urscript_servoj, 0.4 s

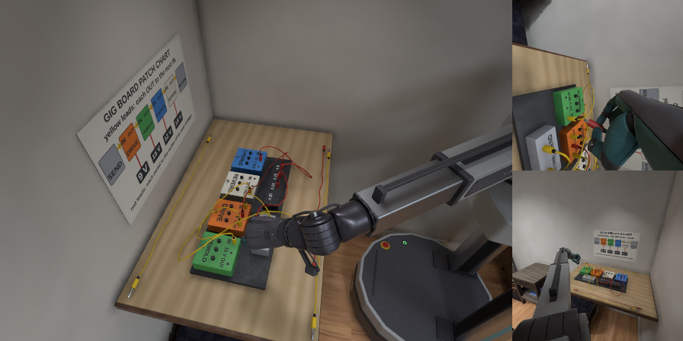R joints -44 88 206 -47 -62 15, 696 427 212, 30 -56 -77, 88 48 -1, 0, tips 18 38 104, 19 58 104, 7 32 70, -8 29 64, -17 31 57. Torso joints 695. Base. Camera 548 820 902, 25 -64 -72, -94 -35 -1
servoj([-0.7645, 1.5314, 0.206, -0.8206, -1.0834, 0.2544])
rq_move(255)
set_thumb([0.018, 0.038, 0.104])
set_index([0.019, 0.058, 0.104])
set_middle([0.007, 0.032, 0.070])
set_ring([-0.008, 0.029, 0.064])
set_little([-0.017, 0.031, 0.057])
set_torso([0.695])
set_base([0.000, 0.000, 0.0000])

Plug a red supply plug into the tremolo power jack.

servoj([-0.7571, 1.4534, 0.224, -1.0505, -0.9387, 0.1739])
set_thumb([0.020, 0.051, 0.095])
set_index([0.021, 0.047, 0.098])
set_middle([0.007, 0.033, 0.070])
set_ring([-0.008, 0.029, 0.063])
set_little([-0.016, 0.031, 0.058])
set_base([0.000, 0.000, -0.0001])
